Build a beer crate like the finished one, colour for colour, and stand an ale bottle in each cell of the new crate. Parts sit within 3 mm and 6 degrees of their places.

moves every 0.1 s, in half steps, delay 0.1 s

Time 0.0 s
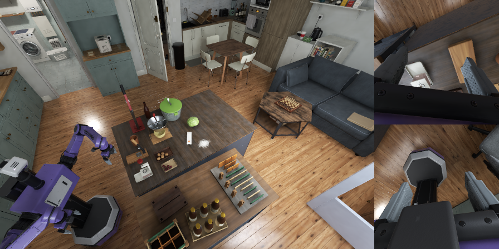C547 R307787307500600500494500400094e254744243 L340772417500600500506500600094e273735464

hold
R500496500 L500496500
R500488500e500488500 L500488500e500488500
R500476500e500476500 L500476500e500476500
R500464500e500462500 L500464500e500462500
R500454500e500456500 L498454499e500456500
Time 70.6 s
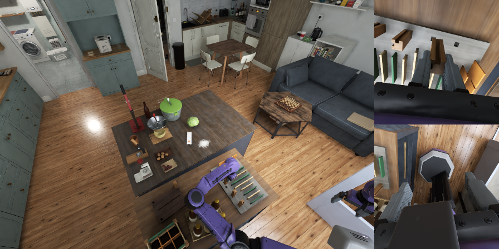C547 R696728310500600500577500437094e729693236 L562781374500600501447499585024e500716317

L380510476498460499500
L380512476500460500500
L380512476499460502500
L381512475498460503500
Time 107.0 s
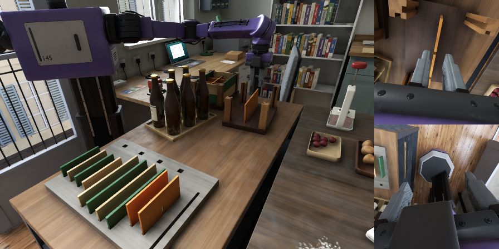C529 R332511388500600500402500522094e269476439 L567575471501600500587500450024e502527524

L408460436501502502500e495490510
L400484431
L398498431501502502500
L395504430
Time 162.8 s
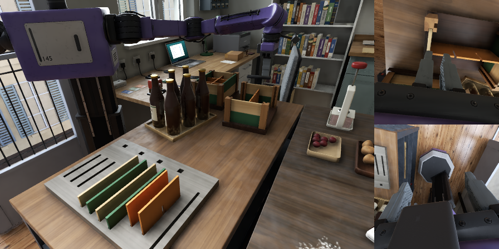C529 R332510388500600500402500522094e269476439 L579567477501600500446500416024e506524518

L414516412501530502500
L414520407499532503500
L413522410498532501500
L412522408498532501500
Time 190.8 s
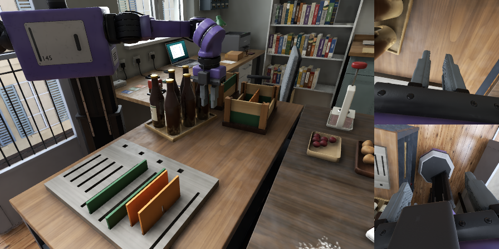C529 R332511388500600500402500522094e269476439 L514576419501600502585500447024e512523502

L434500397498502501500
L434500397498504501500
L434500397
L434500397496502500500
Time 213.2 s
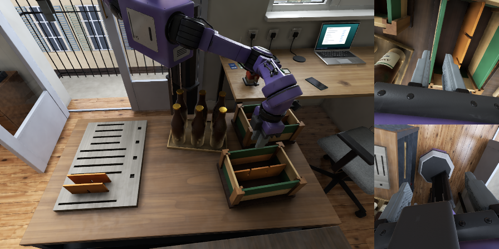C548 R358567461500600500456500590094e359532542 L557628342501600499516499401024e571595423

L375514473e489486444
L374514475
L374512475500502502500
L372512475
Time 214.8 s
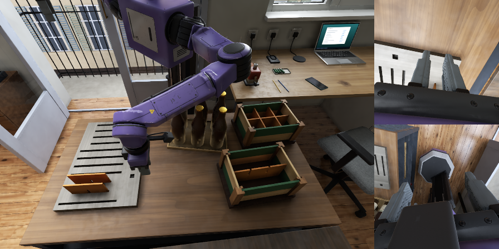C548 R358567461500600500456500590094e359532542 L463638323501600501509501400024e533568370

L373510471498504502500
L373512471
L373512471e364512492
L379510471498502502500e365522502
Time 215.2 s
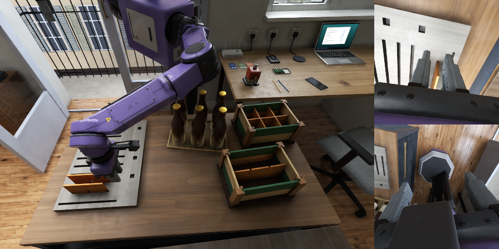C548 R358567461500600500456500590094e359532542 L439640318501600501508501400024e509565364

L398508476e386528511
L424506482
L459502488
hold
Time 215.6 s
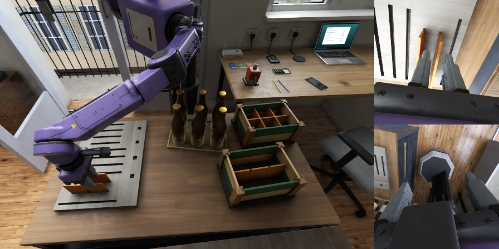C548 R358567461500600500456500590094e359532542 L421642314500600501507501400024e486569365

hold
hold
hold
L498518500
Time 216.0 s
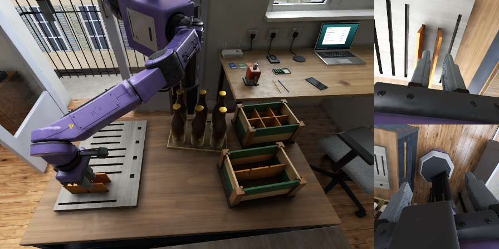C548 R358567461500600500456500590094e359532542 L420642314500600500507500400024e484570366

L498536500498502500500
L500546500
L500542498
L500530498
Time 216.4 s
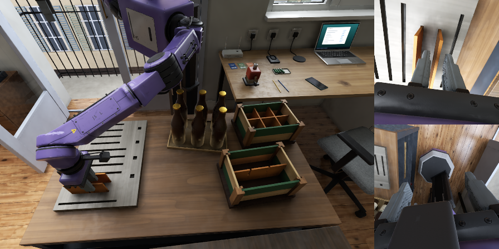C548 R358567461500600500456500590094e359532542 L420648314500600500506500400024e483572366

L500516500
hold
L500500500
hold
L500500500500500500476
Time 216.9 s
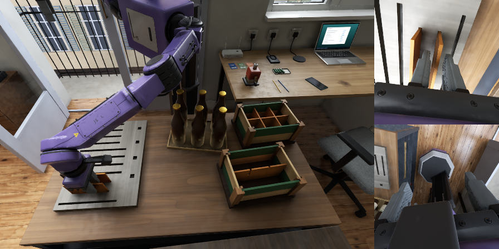C548 R358567461500600500456500590094e359532542 L420651313500600499506499400024e482574366

hold
hold
hold
L500488500
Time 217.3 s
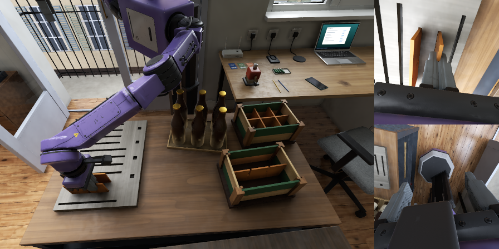C548 R358567461500600500456500590094e359532542 L420651313500600499506499400004e482574366

L500468500
L500438500
L502410500
L516394500500504500500e535452497
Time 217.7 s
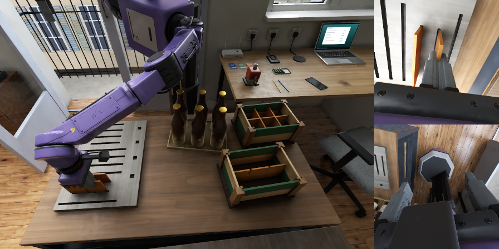C548 R358567461500600500456500590094e359532542 L420644313500600499506499400004e483571366

L542394502500512498500e557454494
L572416502500522498500
L600446504500532498500
L619472504502536500500
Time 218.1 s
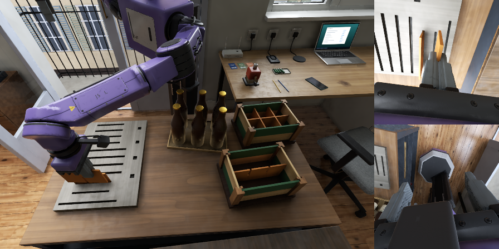C548 R358567461500600500456500590094e359532542 L429626314500600498496499400004e493562365

L624484505502538500500
L625488503502538498500
L624488505502540498500e610518519
L624488505502540498500e606526524
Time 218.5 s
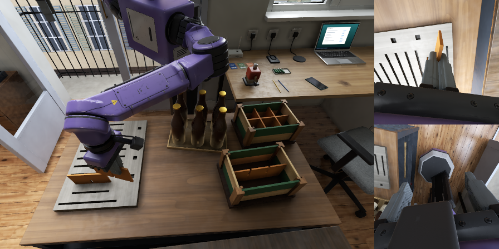C548 R358567461500600500456500590094e359532542 L452622314500600499472499404004e515561366

L624488505500538498500
L624488505500538498500
L624488505500538498500
L624488505502540498500
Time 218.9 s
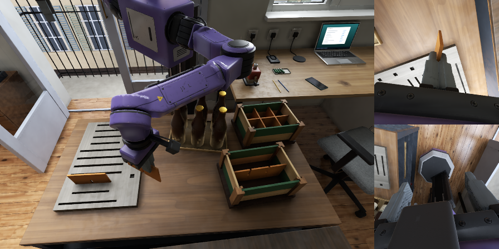C548 R358567461500600500456500590094e359532542 L474620315500600499449499414004e535566371

L624488505502540498500
L624488505502540500500
L627488503500538500500
L627488503500538498500
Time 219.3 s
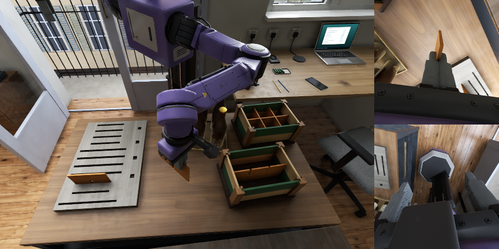C548 R358567461500600500456500590094e359532542 L497617316499600499429499429004e549572380

L626488505500538498500
L624488505500538498500
L624488505500540498500
L624488505500540498500
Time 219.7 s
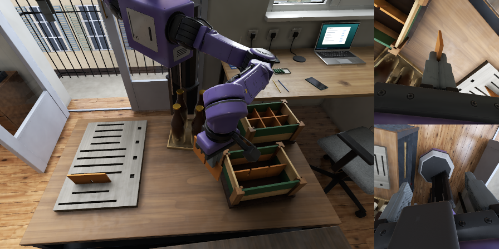C548 R358567461500600500456500590094e359532542 L521615317499600499414499449004e558580388

L625486503500538498500
L624494505502538498500
L621504504502536498500
L598520503500530498500
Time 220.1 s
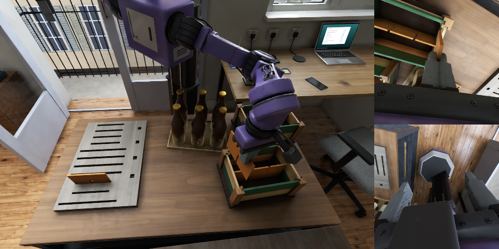C548 R358567461500600500456500590094e359532542 L543613317499600500404499472004e561585394

L564534503500520498500
L532538502500512498500
L512528500
L504516501
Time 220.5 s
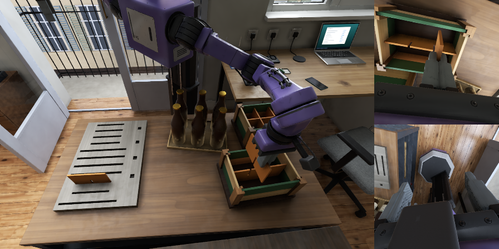C548 R358567461500600500456500590094e359532542 L555619318500600500401500484004e562589397

hold
hold
hold
L500506500
L500514500
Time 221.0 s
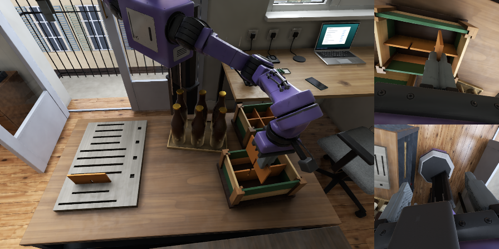C548 R358567461500600500456500590094e359532542 L555620318500600500401500484004e563590398

L500518502
L500518502
L500524502
L500534500
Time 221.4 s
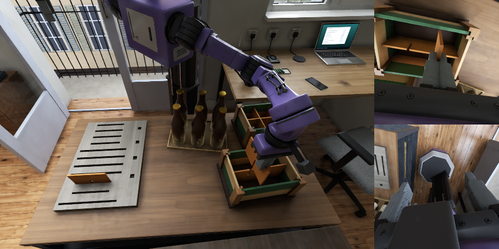C548 R358567461500600500456500590094e359532542 L555623318500600500401500484004e563591398

L500544500
L500550500
L500550500
L500546500
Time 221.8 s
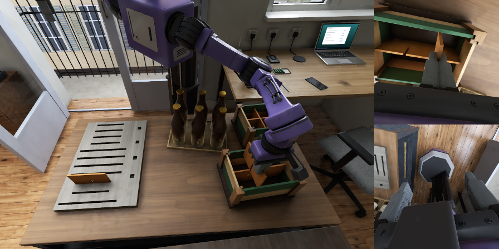C548 R358567461500600500456500590094e359532542 L555630318500600500401500484004e563594399

L500534500
L500522500
L500516500
L500514500
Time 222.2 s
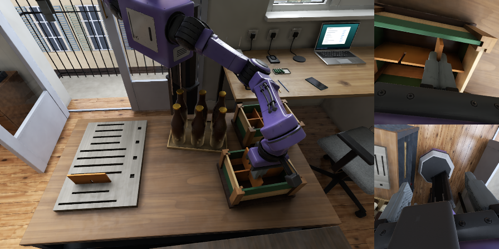C548 R358567461500600500456500590094e359532542 L555638318500600500401500484004e562596400

hold
hold
hold
L500512502
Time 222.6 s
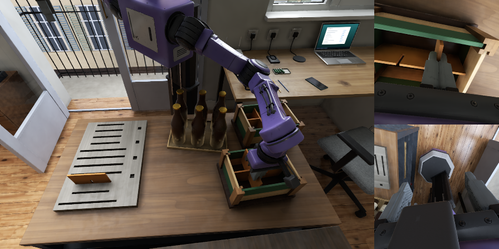C548 R358567461500600500456500590094e359532542 L555639318500600500401500484004e562597401

L500524502
L500536500
L500538500
L500532500
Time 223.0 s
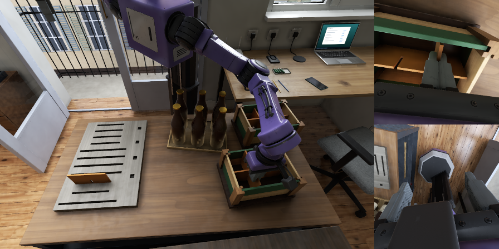C548 R358567461500600500456500590094e359532542 L555643318500600500401500484004e562597401

L500518500500500502513e496512501
L500506500
L500502500
hold
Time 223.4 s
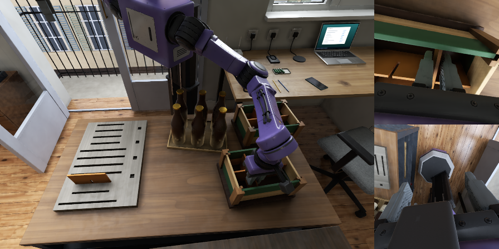C548 R358567461500600500456500590094e359532542 L555648318499600500401500484017e562599401

hold
hold
L500476500
L498450500
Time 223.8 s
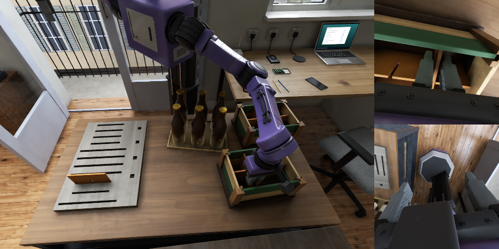C548 R358567461500600500456500590094e359532542 L555648318500600500401500484017e562599401

L496416501500498498500
L488398502500496498500
L457400502500488500500
L425422504500478500507
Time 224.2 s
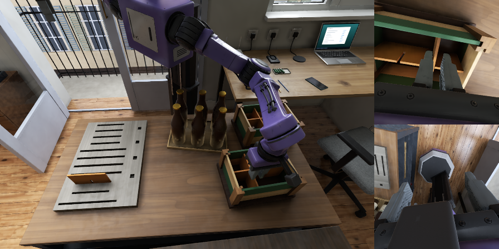C548 R358567461500600500456500590094e359532542 L554635318500600500401500483017e563595400

L395462504502468500500e495472479
L380494504502462500500
L374514503502460500500
L372518505500460500500
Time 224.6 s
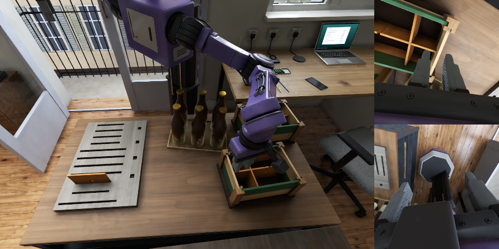C548 R358567461500600500456500590094e359532542 L537625319500600500406500466024e562589396

L372518505500460502500
L372518505500460502500
L372518505500460502500
L370520505500460502500
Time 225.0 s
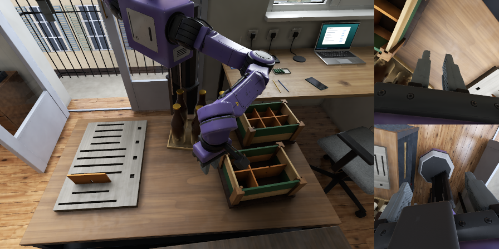C548 R358567461500600500456500590094e359532542 L513628319500600500418500442024e558582390

L370520505500460502500
L370518505500460502500
L372518505500460502500
L372518505500460502500
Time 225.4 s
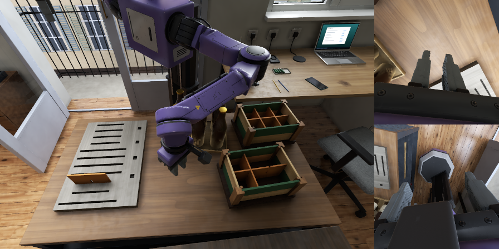C548 R358567461500600500456500590094e359532542 L489632320500600500436500423024e548573379

L372518503500460502500
L370516503500460500500
L370516503500460500500
L370516503498460502500
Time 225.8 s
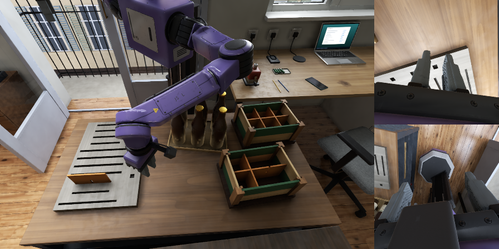C548 R358567461500600500456500590094e359532542 L466635321501600501458501409024e531565370

L372518503498460502500
L372518503498460502500
L372516503498460502500e378500492
L377516501498460502500e383510500
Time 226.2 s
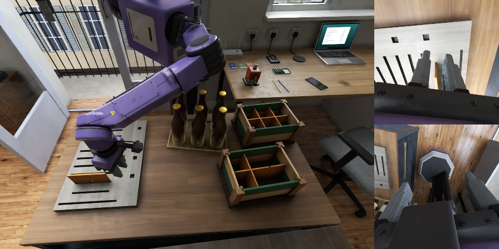C548 R358567461500600500456500590094e359532542 L442639322501600501482501402024e509560365

L397514502498468502500e400516505
L423510500498476502500
L458504498
L482500498500494502500
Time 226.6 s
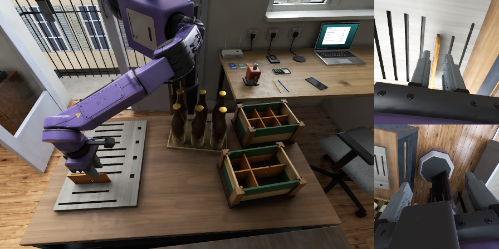C548 R358567461500600500456500590094e359532542 L422642323501600500504500400024e490563365

hold
hold
hold
L500516498
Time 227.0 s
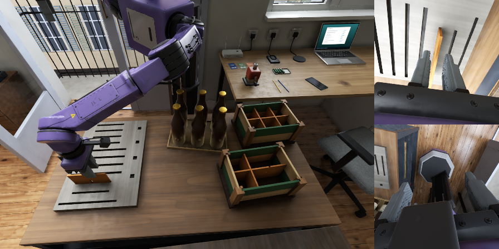C548 R358567461500600500456500590094e359532542 L420642323500600501506501400024e487563366

L500534498498500500500
L502546498
L502544498498500500500
L502532498
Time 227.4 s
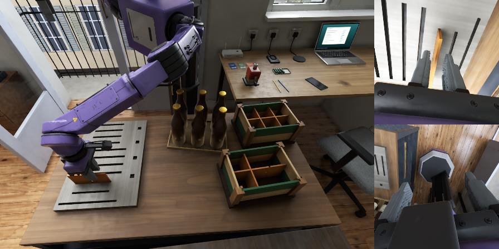C548 R358567461500600500456500590094e359532542 L420647322500600500506500400024e486565366

L500516500
hold
hold
hold
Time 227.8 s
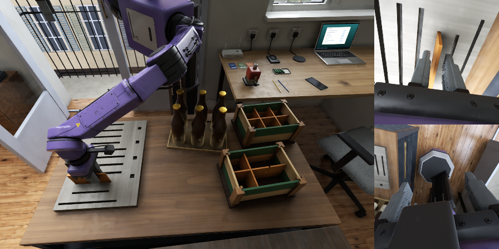C548 R358567461500600500456500590094e359532542 L420651322500600499506499400024e486567366

L500500500500500500476
hold
hold
hold
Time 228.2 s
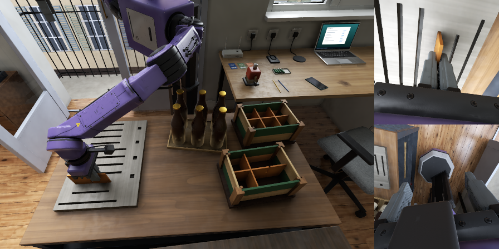C548 R358567461500600500456500590094e359532542 L420651322500600499506499400004e486567366

L500488500
L500468500
L502438500
L504408501e522460501
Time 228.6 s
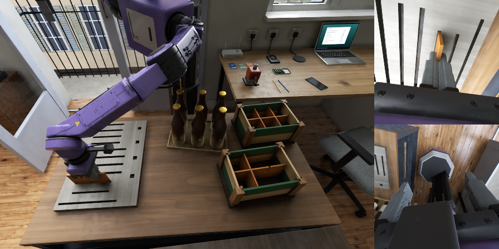C548 R358567461500600500456500590094e359532542 L420649322500600500506500400004e486566366

L522396503500494500500e540452501
L552400505500484500500e566450501
L584422505500474500500e591452502
L606446506502466500500e608468505
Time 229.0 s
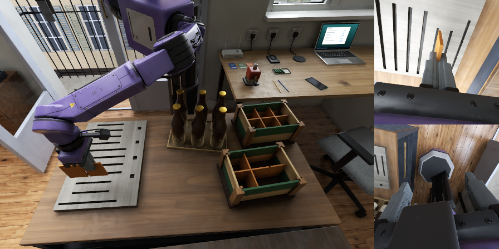C548 R358567461500600500456500590094e359532542 L423631323500600499510499401004e493557366

L620466508502462498500e616482510
L624480511502460498500
L626486511502460498500
L624490511502460498500
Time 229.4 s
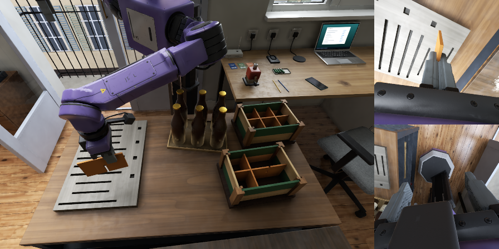C548 R358567461500600500456500590094e359532542 L444623324500600499533499406004e515553368

L625490513500460498500
L625490513500460498500
L626490511500460500500
L624490511502460500500
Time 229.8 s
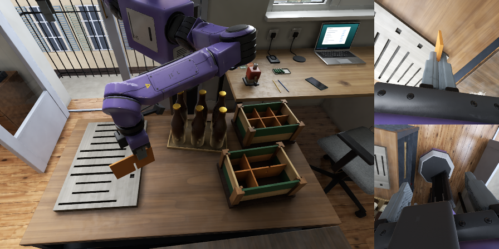C548 R358567461500600500456500590094e359532542 L467621326500600499556499417004e537558374

L624490511502460498500
L624492511502460498500e556622550
L624492511502460498500e547604557
L626490511501460496500e541572558
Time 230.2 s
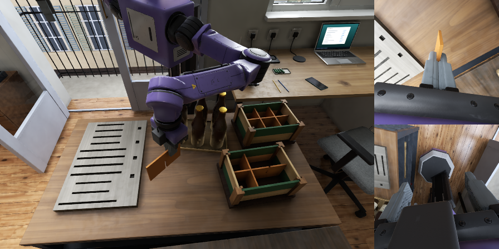C548 R358567461500600500456500590094e359532542 L490618328499600499575500434004e552580383

L628488511501460496500e537552557
L628488511501460496500e537526555
L628490511502458498500e539510558
L626490511502458498500e541490558
